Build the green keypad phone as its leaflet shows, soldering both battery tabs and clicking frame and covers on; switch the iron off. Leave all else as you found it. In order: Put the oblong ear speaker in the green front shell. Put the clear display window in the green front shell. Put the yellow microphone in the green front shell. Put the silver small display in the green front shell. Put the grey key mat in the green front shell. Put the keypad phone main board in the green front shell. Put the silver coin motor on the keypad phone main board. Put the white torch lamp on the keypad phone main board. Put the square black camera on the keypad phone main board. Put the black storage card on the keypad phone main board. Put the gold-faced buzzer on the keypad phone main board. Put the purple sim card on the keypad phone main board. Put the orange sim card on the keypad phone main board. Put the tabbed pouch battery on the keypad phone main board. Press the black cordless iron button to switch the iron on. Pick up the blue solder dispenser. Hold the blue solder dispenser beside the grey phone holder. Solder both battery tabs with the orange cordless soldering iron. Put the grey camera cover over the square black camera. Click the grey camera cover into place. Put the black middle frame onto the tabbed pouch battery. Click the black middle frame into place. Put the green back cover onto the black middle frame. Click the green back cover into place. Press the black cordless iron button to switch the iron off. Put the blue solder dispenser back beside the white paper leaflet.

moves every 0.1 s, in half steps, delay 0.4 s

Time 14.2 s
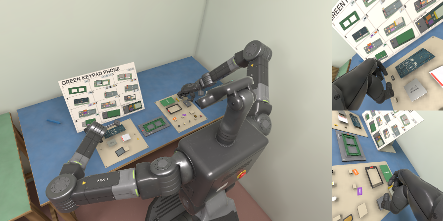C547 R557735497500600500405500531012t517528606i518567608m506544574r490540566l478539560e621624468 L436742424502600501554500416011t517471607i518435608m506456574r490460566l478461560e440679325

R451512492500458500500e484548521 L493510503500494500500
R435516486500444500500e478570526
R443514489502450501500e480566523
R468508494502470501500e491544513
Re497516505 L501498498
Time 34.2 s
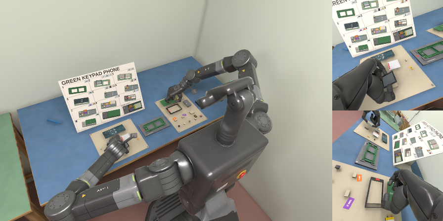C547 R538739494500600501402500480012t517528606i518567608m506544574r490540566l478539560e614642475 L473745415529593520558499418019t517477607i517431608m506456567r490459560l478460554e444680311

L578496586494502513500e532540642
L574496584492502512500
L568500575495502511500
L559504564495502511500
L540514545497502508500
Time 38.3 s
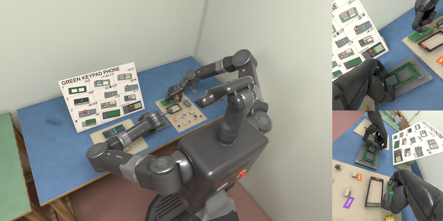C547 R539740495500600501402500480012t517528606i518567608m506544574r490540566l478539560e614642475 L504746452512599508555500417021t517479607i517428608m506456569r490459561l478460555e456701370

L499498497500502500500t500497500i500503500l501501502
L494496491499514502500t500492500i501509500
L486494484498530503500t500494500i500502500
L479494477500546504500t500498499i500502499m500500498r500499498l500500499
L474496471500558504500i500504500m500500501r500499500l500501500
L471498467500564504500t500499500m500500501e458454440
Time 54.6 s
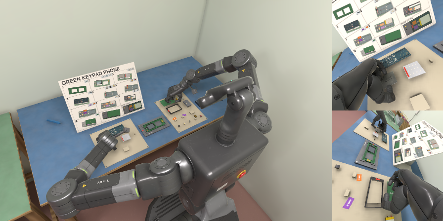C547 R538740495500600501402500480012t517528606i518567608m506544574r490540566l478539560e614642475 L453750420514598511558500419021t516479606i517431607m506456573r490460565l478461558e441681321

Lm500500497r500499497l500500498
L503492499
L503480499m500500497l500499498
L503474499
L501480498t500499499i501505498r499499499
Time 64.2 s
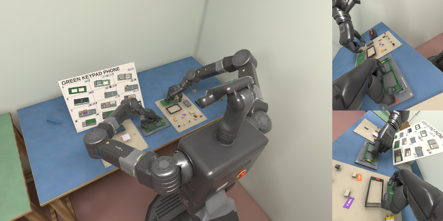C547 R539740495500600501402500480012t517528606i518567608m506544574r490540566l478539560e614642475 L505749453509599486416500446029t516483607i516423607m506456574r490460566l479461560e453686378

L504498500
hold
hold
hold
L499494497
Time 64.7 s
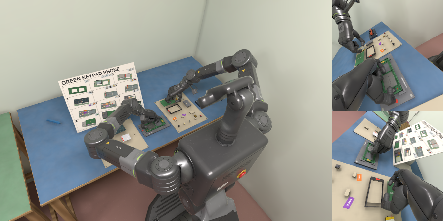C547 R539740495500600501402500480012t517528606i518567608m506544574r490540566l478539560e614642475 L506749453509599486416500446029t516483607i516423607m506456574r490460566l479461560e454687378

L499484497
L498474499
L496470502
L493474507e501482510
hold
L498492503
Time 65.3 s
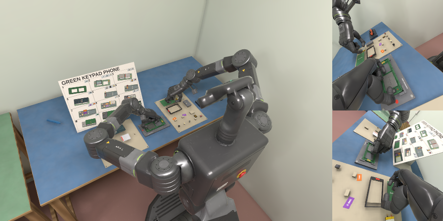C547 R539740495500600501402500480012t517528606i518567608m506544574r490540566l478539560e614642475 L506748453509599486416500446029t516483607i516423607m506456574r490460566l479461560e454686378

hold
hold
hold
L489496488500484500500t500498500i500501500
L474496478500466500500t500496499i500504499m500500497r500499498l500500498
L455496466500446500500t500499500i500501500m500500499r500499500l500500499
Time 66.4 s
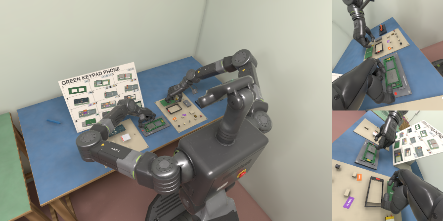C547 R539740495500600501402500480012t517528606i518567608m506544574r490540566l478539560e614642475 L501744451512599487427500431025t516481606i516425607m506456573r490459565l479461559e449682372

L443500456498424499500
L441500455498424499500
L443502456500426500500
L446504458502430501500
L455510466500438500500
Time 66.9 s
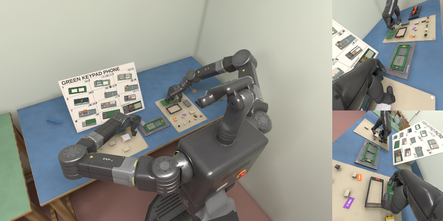C547 R538740495500600501402500480012t517528606i518567608m506544574r490540566l478539560e614642475 L485744440517599497484500401026t516482607i516424607m506456574r490460566l479461560e440676351

L467514474500448500500
L483510486500470500500
L494504494
hold
hold
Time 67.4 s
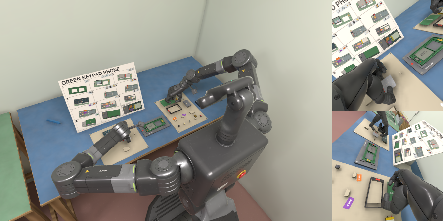C547 R538740494500600501402500480012t517528606i518567608m506544574r490540566l478539560e614642475 L473745432517598506536500407026t516482607i516424607m506456574r490460566l479461560e440680337

hold
hold
L503498499
hold
L503498499
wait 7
L502508497
L500518496
L500516496
hold
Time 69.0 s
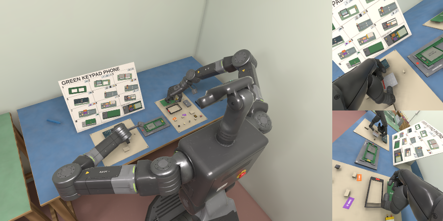C547 R538740495500600501402500480012t517528606i518567608m506544574r490540566l478539560e614642475 L471747430516598508548500412026t516482607i516424607m506456574r490460566l479461560e440682335

hold
L501498498
hold
hold
L498498499
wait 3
Lt500497500i500503500
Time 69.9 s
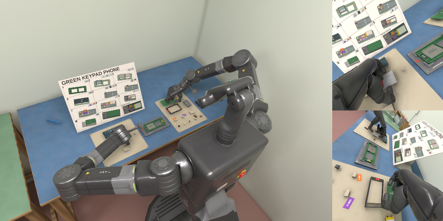C547 R538740495500600501402500480012t517528606i518567608m506544574r490540566l478539560e614642475 L471750430516598508548500412026t516482607i516424607m506456574r490460566l479461560e440683335

Lt501495500i501505500
hold
Li501505501
Lt500502500i500501500
Lt500500499i500502499m500500498r500500498l500500498
Lm500500497r500500497l501500497
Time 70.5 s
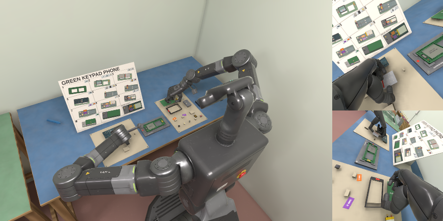C547 R538740495500600501402500480012t517528606i518567608m506544574r490540566l478539560e614642475 L471750430516598508548500412023t516479607i517427607m506456574r490460566l479461560e440683335

Lt500497499i500503499m500500497r500500497
Lm500500497r500500497l501499497
Lm500500497r500500497
Lm500500497l500499498
Lm500500497r500499498l500499498
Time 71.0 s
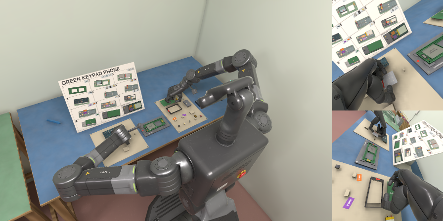C547 R538740495500600501402500480012t517528606i518567608m506544574r490540566l478539560e614642475 L471750430516598508548500412021t517479606i517429607m506456573r490460564l479461558e440683335

L503490499
L503478499
L501474498
L501482498
hold
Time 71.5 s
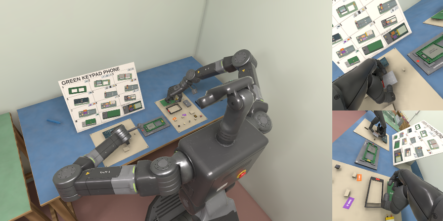C547 R538740495500600501402500480012t517528606i518567608m506544574r490540566l478539560e614642475 L471750430516598508548500412021t517479607i517429607m506456568r490460561l479460555e440683335

hold
hold
L517492511500498500500e499496521
L534488522
L557488537
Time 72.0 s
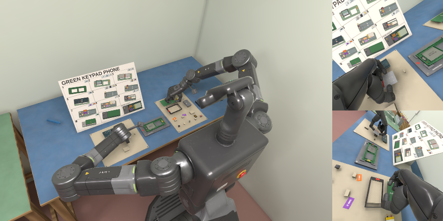C547 R538740495500600501402500480012t517528606i518567608m506544574r490540566l478539560e614642475 L471746430516598508548500412021t517478607i517429608m506456567r490459560l479459554e440681335

L573494545500498500500
L587496554
L590496556502498501500e527530598
L591496559502498501500e534524603
L591496559503498499500e540522600
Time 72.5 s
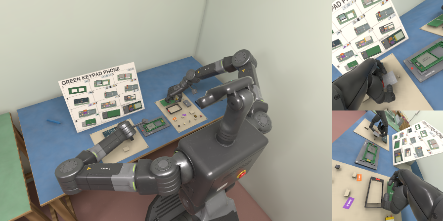C547 R538740495500600501402500480012t517528606i518567608m506544574r490540566l478539560e614642475 L478745435516598509549500413021t517478607i517429608m506456567r490459560l479459554e440682341

L589498558e545524593
L587500554501498498500e549524589
L575502546e550520578
L563506539e545516563
L545512527502498501500
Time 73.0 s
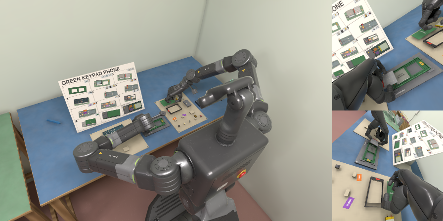C547 R538740495500600501402500480012t517528606i518567608m506544574r490540566l478539560e614642475 L497744447516598510550500414021t517478607i517429608m506456567r490459560l479459554e447689364

L528518516
L511512505
L503504499501500498500
hold
L499498497
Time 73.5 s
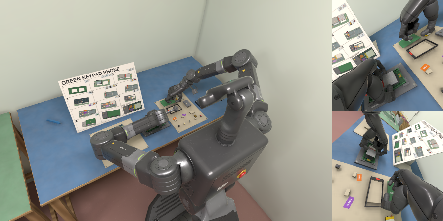C547 R539740495500600501402500480012t517528606i518567608m506544574r490540566l478539560e614642475 L515747459516598510552500414021t517478607i517429608m506456567r490459560l479459554e458693381

hold
hold
hold
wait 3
L499502497502500497500
L499504497503500495500
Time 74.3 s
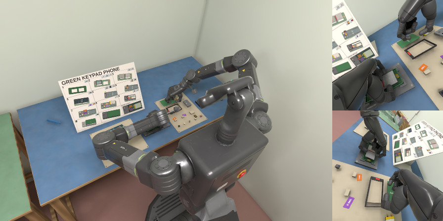C547 R539740495500600501402500480012t517528606i518567608m506544574r490540566l478539560e614642475 L516748459516598511552501414021t517478607i517429608m506456567r490459560l479459554e459695382

L499506497503500495500
hold
hold
hold
hold
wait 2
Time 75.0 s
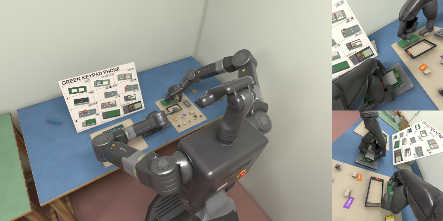C547 R539740495500600501402500480012t517528606i518567608m506544574r490540566l478539560e614642475 L516749459519597512552501414021t517478607i517429608m506456567r490459560l479459554e459696380

hold
Lt499498499i501504499r499499499
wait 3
L499496497
L499498497
hold
hold
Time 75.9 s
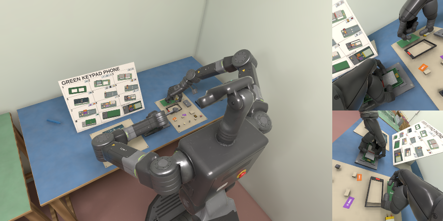C547 R539740495500600501402500480012t517528606i518567608m506544574r490540566l478539560e614642475 L516749459519597512552501414021t516478607i517429608m506456567r490458559l479459553e459696380

hold
Li500503499
Lt500499500i500501500
Lt500501500i500499500
Lt500502500
Li500498500
Lm500500502r500500502l500500502
Lm500500505r500502503l500502503
L499488497m500500506r500502504
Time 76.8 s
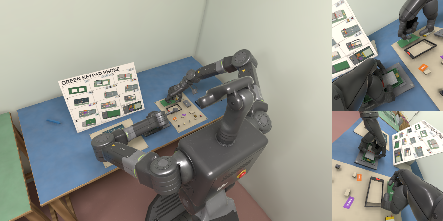C547 R539740495500600501402500480012t517528606i518567608m506544574r490540566l478539560e614642475 L516749459519597512552501414021t516479607i517428608m506456567r490458559l479459553e459696380

L498476496r500501503l501501503
L493470496m500500502
L490474493m500500501r500500502
L491486492m500500501r500500502l500500502
hold
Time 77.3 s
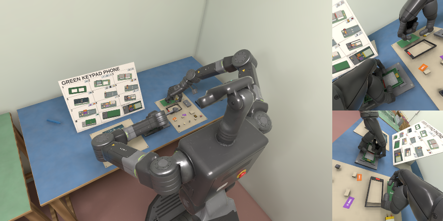C547 R539740495500600501402500480012t517528606i518567608m506544574r490540566l478539560e614642475 L516748459519597512552501414024t516480607i517427608m506457572r490460563l478461556e459696380

L499498497
hold
hold
L479494491500498500500t500505501i499494500
L453492484e474482471
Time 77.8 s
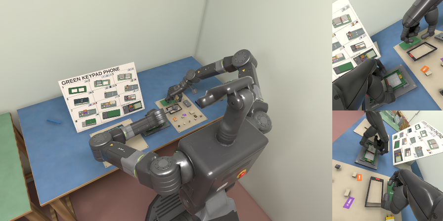C547 R539740495500600501402500480012t517528606i518567608m506544574r490540566l478539560e614642475 L514744458519597512552501414024t516480607i517427608m506457574r490460566l479461559e457694379

L421494475499498502500t499504501e458476447
L404498469t499501500e454474432
L394500465499498502500e454476420
L390500464499498502500e460474422
L388500463498498503500e466474421
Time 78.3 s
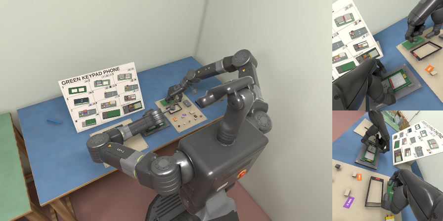C547 R539740495500600501402500480012t517528606i518567608m506544574r490540566l478539560e614642475 L509744457519597512553501415031t516485608i516422608m506457574r490460566l478461560e455693377

L387500465498498503500e470474421
L390500464e476474427
L390500464499498502500e480474432
L396500466499498502500
L409502472499498502500
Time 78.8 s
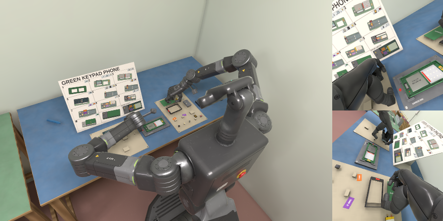C547 R538740495500600501402500480012t517528606i518567608m506544574r490540566l478539560e614642475 L483744449517598511554500416031t516485607i516421608m506457574r490460566l478461560e445687359

L429508478499498502500
L450512485499498502500
L473510490
hold
hold
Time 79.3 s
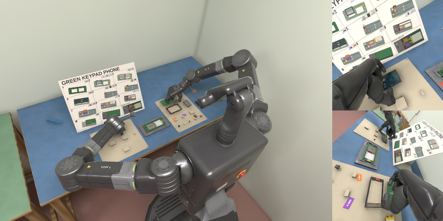C547 R538740494500600501402500480012t517528606i518567608m506544574r490540566l478539560e614642475 L460745442515598510555500416031t516485607i516421608m506457574r490460566l478461560e440681343

hold
hold
hold
hold
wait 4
L501506498
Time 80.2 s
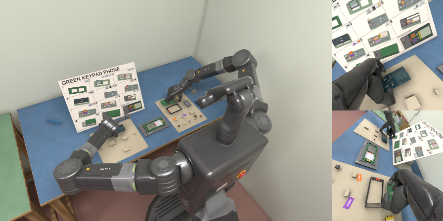C547 R538740495500600501402500480012t517528606i518567608m506544574r490540566l478539560e614642475 L453747440515598510555500417031t516485607i516421608m506457574r490460566l478461560e440681340

L501514498
L502516497
L503512499
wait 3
Lt500497499i500503500
Lt501495499i501505500
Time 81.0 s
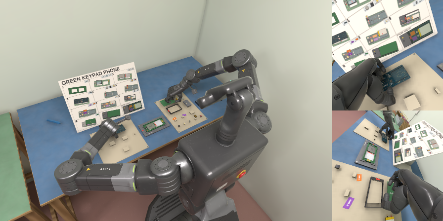C547 R538740495500600501402500480012t517528606i518567608m506544574r490540566l478539560e614642475 L453750440515598510555500417031t516485607i516421608m506457574r490460566l478461560e440682340

hold
Lt500499500i500501500
Lt500497499i500502499l500500499
Lt500496499i500504499m500500497r500500497l501500497
hold
Lt500495499i500505499m500500497r500500497l501499497
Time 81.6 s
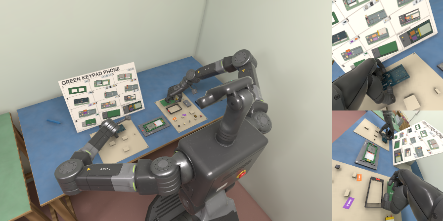C547 R538740495500600501402500480012t517528606i518567608m506544574r490540566l478539560e614642475 L453750440515598510555500417027t516482607i517424608m506457574r490460566l478461560e440682340

Lm500500497r500500497l501499497
Lm500500497
Lm500500497r500500497l500500498
hold
L501492498m500500497r500499497l500500498
L501478498
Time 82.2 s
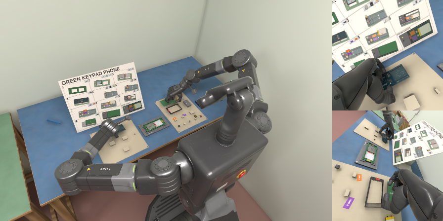C547 R538740495500600501402500480012t517528606i518567608m506544574r490540566l478539560e614642475 L453750440515598510555500417026t516482607i516424608m506456569r490460561l479460555e440682340

L501472498m500500497l500499498
hold
Lm500499498r500499499l500499499
hold
hold
L520490506r499499499l500499500
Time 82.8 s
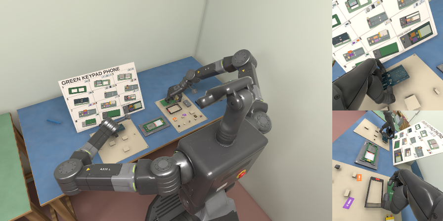C547 R538740495500600501402500480012t517528606i518567608m506544574r490540566l478539560e614642475 L453747440515598510555500417026t516482607i516424608m506456565r490459557l479460552e440681340

L543484511e500496522
L575484520501502498500
L594492525501502498500
L607496529501502498500
L612498530501502498500
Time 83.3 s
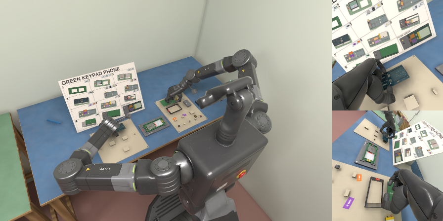C547 R538740495500600501402500480012t517528606i518567608m506544574r490540566l478539560e614642475 L454746440515598510555500417027t516482607i516424608m506455563r490458556l478459551e440681340

L613498528504502498500e524526570
L613498528e528524575
L611498527e533524578
L609500527501502498500e539528580
L598500525e540526571
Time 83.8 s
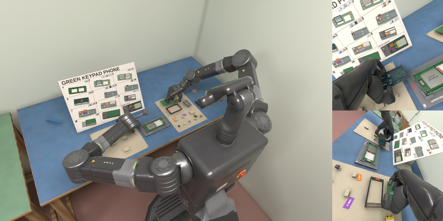C547 R538740495500600501402500480012t517528606i518567608m506544574r490540566l478539560e614642475 L478745447516598510554500416027t516482607i516424608m506455563r489458556l478458551e442685352

L581504522501502498500e538524558
L560510515e531522541
L540516509503500499500e521520523
L519514503e513512513
L507504500
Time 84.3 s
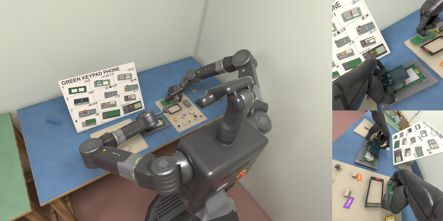C547 R539740495500600501402500480012t517528606i518567608m506544574r490540566l478539560e614642475 L503745454518598512553501415027t516482607i516424608m506455563r489458556l478458551e450691369

L501498498501500498500
hold
L499498497
hold
hold
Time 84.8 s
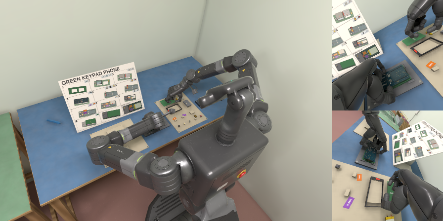C547 R539740495500600501402500480012t517528606i518567608m506544574r490540566l478539560e614642475 L510748456518598513553501415027t516482607i516424608m506455563r489458556l478458551e455695376

hold
hold
hold
L499500497
L499502497503500499500
L499504497
L501504498
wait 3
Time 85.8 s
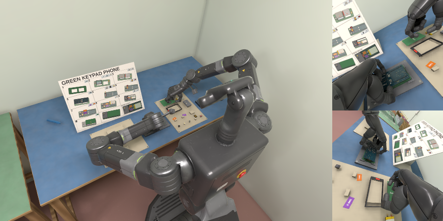C547 R539740495500600501402500480012t517528606i518567608m506544574r490540566l478539560e614642475 L510748455519597513553501415027t516482607i516424608m506455563r489458556l478458551e455695375

L499496497
hold
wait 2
L498500499
hold
hold
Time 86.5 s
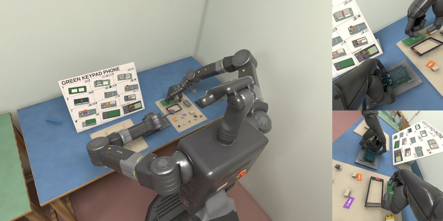C547 R539740495500600501402500480012t517528606i518567608m506544574r490540566l478539560e614642475 L510749455519597514553502415027t516482607i516424608m506455563r489458556l478458551e455695375

hold
L502496497
hold
hold
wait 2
Lt500498499i501503499
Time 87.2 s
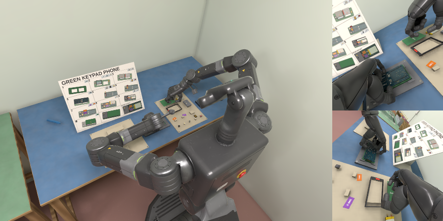C547 R539740495500600501402500480012t517528606i518567608m506544574r490540566l478539560e614642475 L510749456519597514553502415027t516482607i516424608m506455563r489458556l478458551e455696374

Lt499500500i500501500
L499494497t500501500i500499500
L499482497t499502500i499498500
L496474495t500502500i500498500
L492472495m500501503r500501502l500501501
L490480493m500500506r501503503l501502505
L494488494m500500506r500501506l500501503
Lm500500506r500500504l501502503
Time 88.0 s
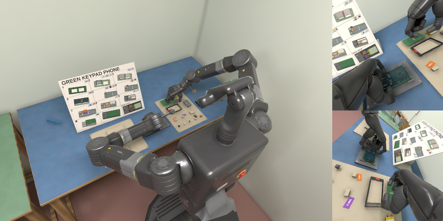C547 R539740495500600501402500480012t517528606i518567608m506544574r490540566l478539560e614642475 L510748455519597514553502415028t516483607i516423608m506455563r489458556l478458551e455695375

Lm500501505r500500503l501502503
Lm500501504r500500502
R502496497500502500500 L498498499499502502500m500500502r500500502
R512480493500512500500 L486492500498516503500r500500502l500500502
R526464489500526500500 L471488500497534505500r500500502
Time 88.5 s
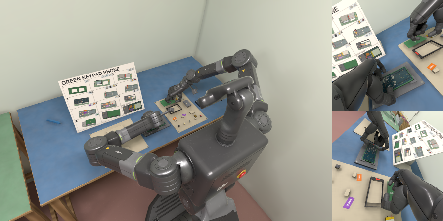C547 R539740495500600501402500480012t517528606i518567608m506544574r490540566l478539560e614642475 L509744454519597514553502415030t516484607i516422608m506456570r490460561l478460555e453693374

R541456484500538500500 L451488499497552508500r500500502e461448461
R552462479500542500500 L440492497497564508500l500499501
R558470476500542500500 L430494498496570509500
R560474477500542500500 L429496499498572511500
R557478478498540499500 L433496500501568510500e482440484
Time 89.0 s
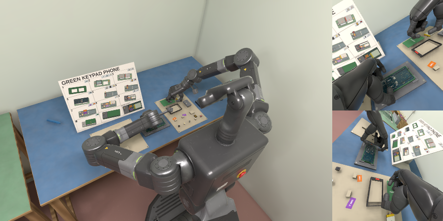C547 R540738494500600500401500484012t517528606i518567608m506544574r490540566l478539560e617638474 L508743455518598512548502412029t516484607i516422608m506457574r490460564l479462558e451691372

R554478480498538499500 L436496499501564510500e488448492
R552480479500534500500 L438496500503562509500
R552480479500534500500 L441496500503560509500
R551482480500534500500 L442498498503562509500
R545482482499532497500 L440498497503566509500
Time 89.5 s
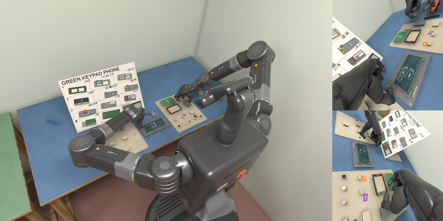C547 R554730489500600500402500522012t517528606i518567608m506544574r490540566l478539560e626624467 L491742454513599499491501400029t516484607i516422608m506456574r490460566l478461560e444677364

R536486485499524497500 L440500497506568509500
R521490490501514498500 L447502497507558507500
L462506497506544506500
L481504497502524504500
hold
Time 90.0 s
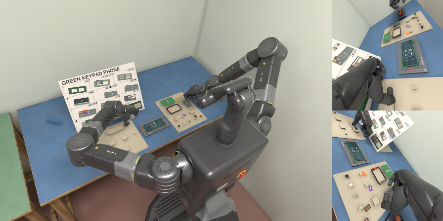C547 R566726484499600500413499549012t517528606i518567608m506544574r490540566l478539560e632615460 L476742454504600497443500418029t516484607i516422608m506456574r490460566l478461560e444676364

L501496498500502500500
hold
hold
hold
R502498501
